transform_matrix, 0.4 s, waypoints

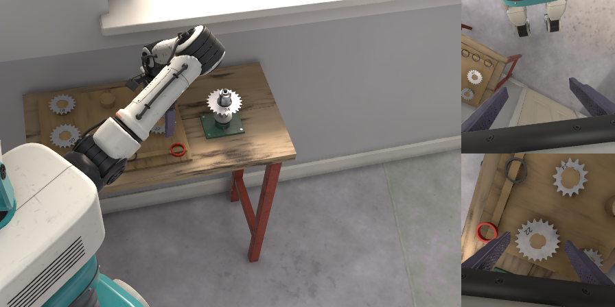R 227 -613 52, 0 0 -100, 94 -35 0, 113. L 371 -37 394, 0 0 -100, 0 100 0, 128. Camera -546 211 1403, 32 -51 -80, -79 -61 7
right matrix: 0.351 0.936 0.000 0.227 0.936 -0.351 0.004 -0.613 0.004 -0.001 -1.000 0.052; gripper: 0.113
left matrix: -1.000 -0.001 0.001 0.371 -0.001 1.000 0.000 -0.037 -0.001 0.000 -1.000 0.394; gripper: 0.128

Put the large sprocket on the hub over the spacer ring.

right matrix: 0.352 0.936 0.003 0.227 0.936 -0.352 -0.001 -0.613 0.001 0.003 -1.000 0.046
left matrix: -1.000 0.001 0.001 0.371 0.001 1.000 0.000 -0.038 -0.001 0.000 -1.000 0.394
